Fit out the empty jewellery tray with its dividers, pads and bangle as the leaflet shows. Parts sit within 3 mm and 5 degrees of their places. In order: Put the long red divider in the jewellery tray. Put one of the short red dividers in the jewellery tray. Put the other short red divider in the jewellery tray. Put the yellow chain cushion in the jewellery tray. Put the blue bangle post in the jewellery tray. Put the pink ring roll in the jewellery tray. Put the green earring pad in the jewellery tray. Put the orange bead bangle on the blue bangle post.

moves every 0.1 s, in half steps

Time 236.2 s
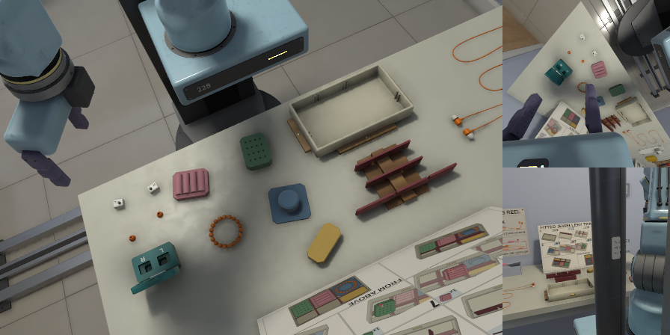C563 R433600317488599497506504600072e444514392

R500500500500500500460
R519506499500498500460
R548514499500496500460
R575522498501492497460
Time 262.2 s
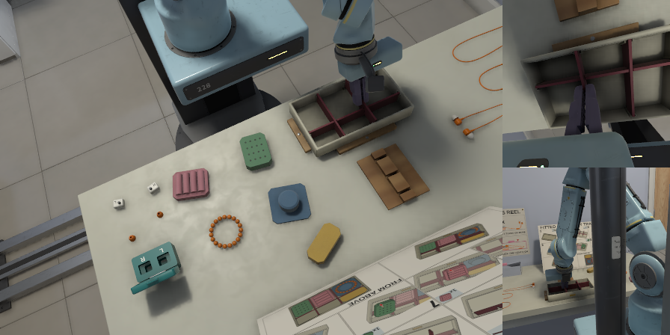C563 R533655359514594468408500460002e497531376

R500510500
R500508500
hold
hold
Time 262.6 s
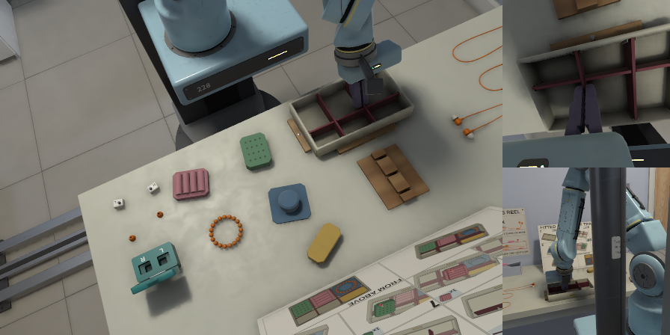C563 R533656359514594467408500460002e498532374

R500502500500500500510
R500502500500500500506
hold
hold
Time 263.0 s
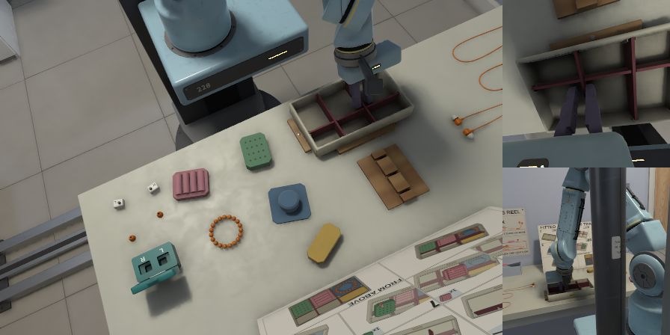C563 R533657359514593467408500460012e498532374

hold
hold
R498472494500504500500
R494446484499510498500
R483442456493522497500
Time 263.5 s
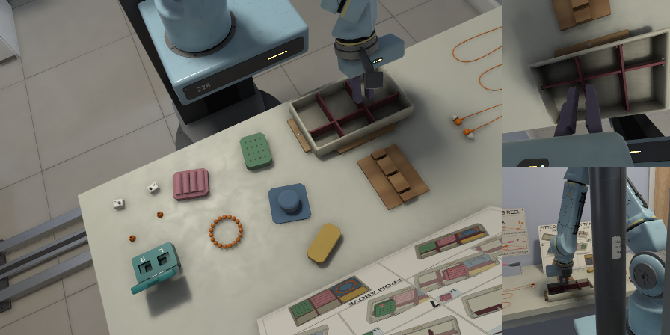C563 R532649356513593466406500465012e494528379

R472458422492536498529
R467476404490546499500e480498484
R466488402487550499500e494510473
R465498401487552499500
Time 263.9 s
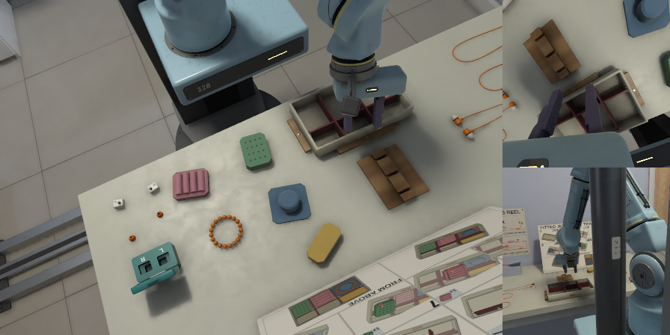C563 R525645336500590456400500499041e490527377

R463502402488552501500
R462504400487552502500
R462506403486552504500
R462508403487550506500
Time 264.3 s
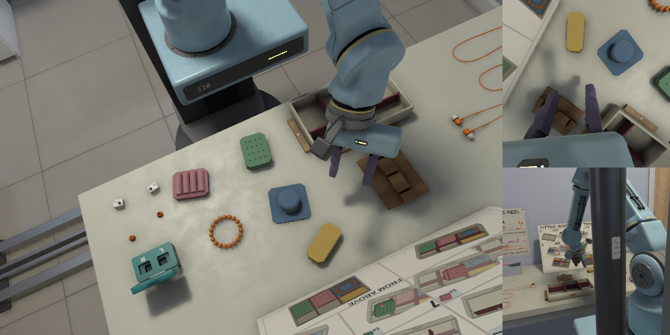C563 R517646315480585452407500538041e493532369

R464510406489544505500
R469516425492532503500
R476518446495522503500
R486512471497512502500
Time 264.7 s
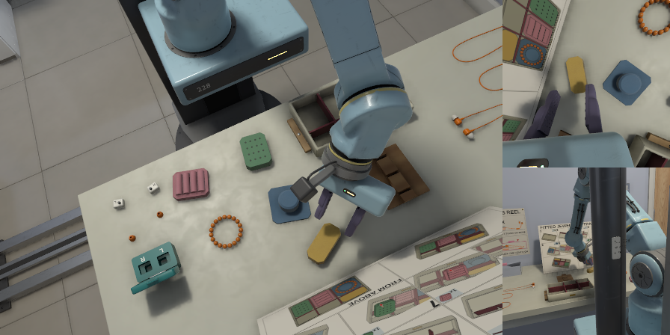C563 R511649300467582454418499557041e496540360

R496504491
hold
hold
R495520489500500500500
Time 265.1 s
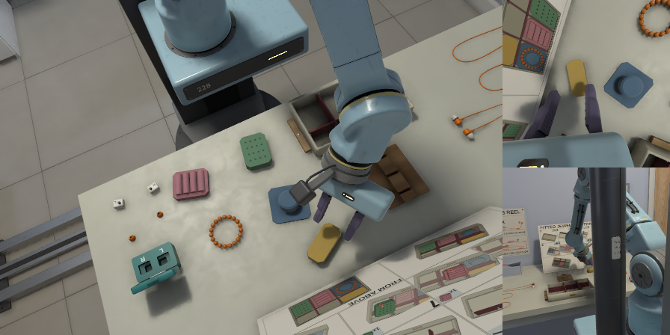C563 R511649299467582454418500558041e496541360

R489538476500502500500
R488542475
R488530482
R494518487
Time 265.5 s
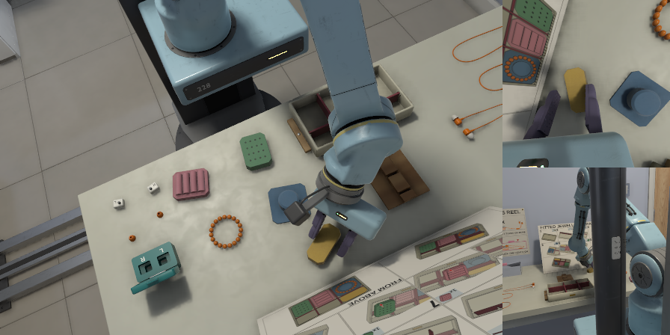C563 R508656295467582454419500559041e498546355

R498512494500500500485
hold
hold
hold
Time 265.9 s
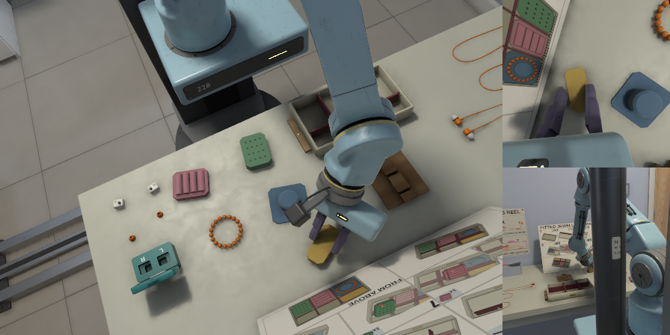C563 R509656294467582453419500558029e499547355

R498512497
hold
R496512498500500500497
Re496506491
hold
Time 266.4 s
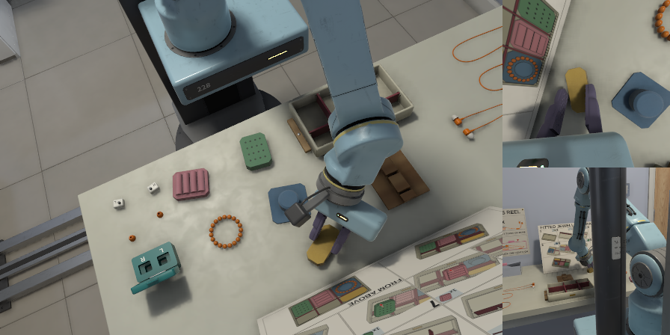C563 R509656294467582453419501558028e498547354

hold
hold
R497512499503500501493
hold
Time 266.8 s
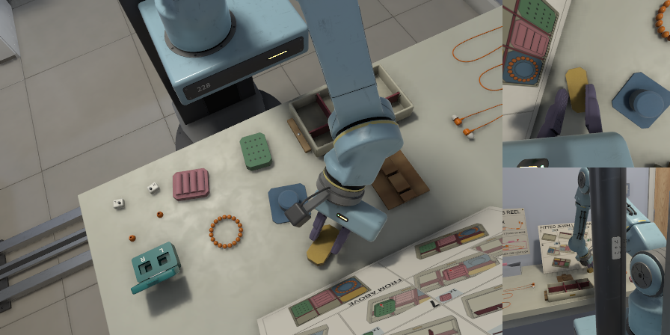C563 R509656294467582453419501558026e498547354

R496512501
hold
hold
hold
R500500500500500500500
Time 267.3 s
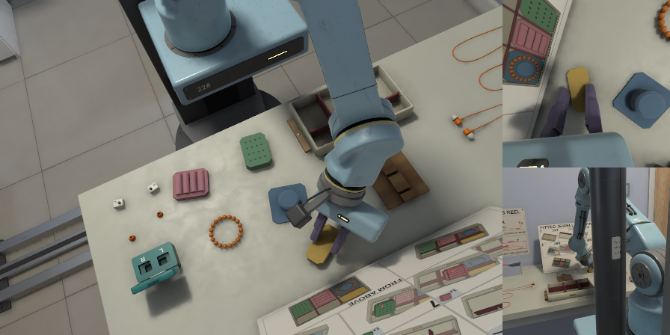C563 R509656294467582453418501558025e498547354

hold
hold
hold
R500500500
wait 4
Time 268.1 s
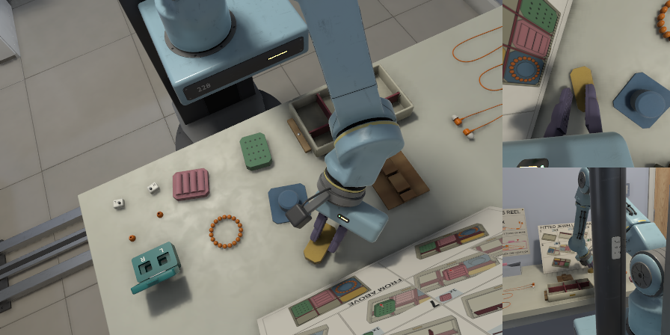C563 R509656294467582453418501558021e498547354

R500500500500500500520
hold
hold
hold
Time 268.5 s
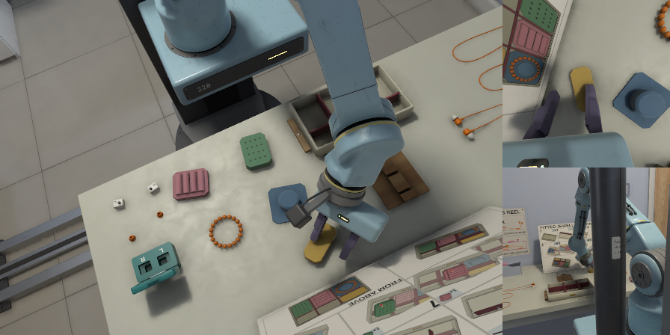C563 R509656294467582453418501558041e498547354

hold
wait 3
R497482502501502502500
R494460506501500502500
R498446518500492500500
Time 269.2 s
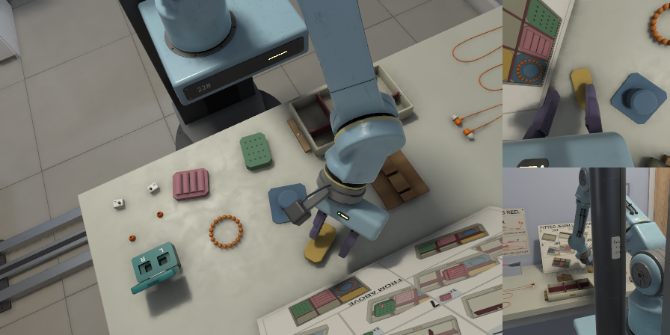C563 R509652294467582453419500558041e496544356

R504450528500484500500
R505482526500484500500
R500518514502488499500
R499524506
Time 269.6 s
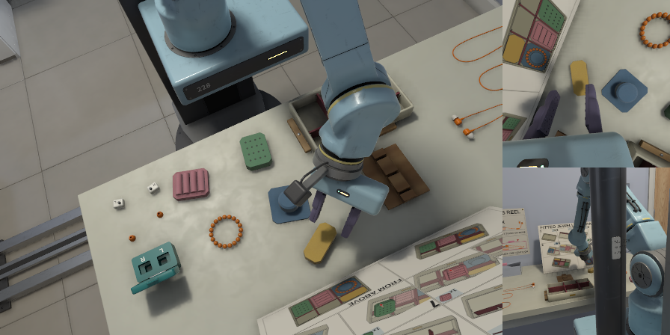C563 R509648299472582450413500549041e494539360

hold
hold
hold
R494520487500508500500
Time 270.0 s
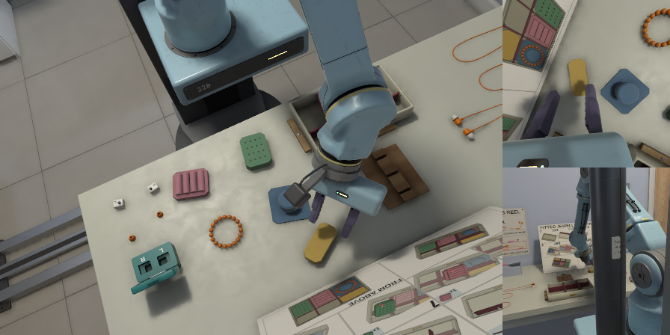C563 R509649299472582450413500549041e494539360

R489540476500514500500
R488544475500512500500
R489530483
R495516489
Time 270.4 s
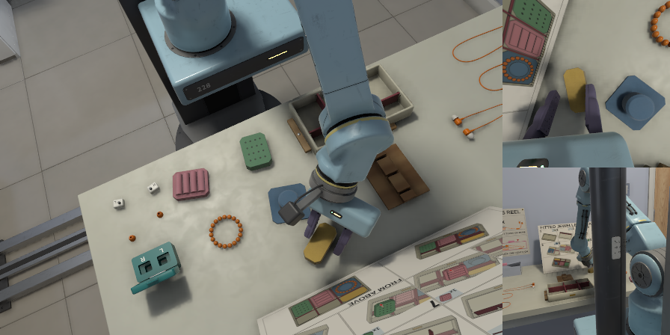C563 R507656295469582453417500555041e497545355

R500510493500500500485
hold
R503500501
hold
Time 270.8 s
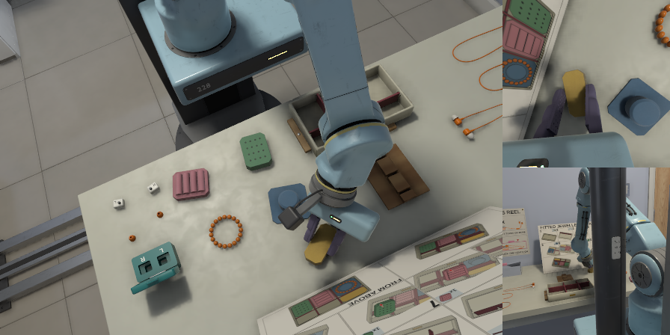C563 R507658294469582453417500555031e497547354

hold
R500500500500500500493
R500500500500500500504
hold
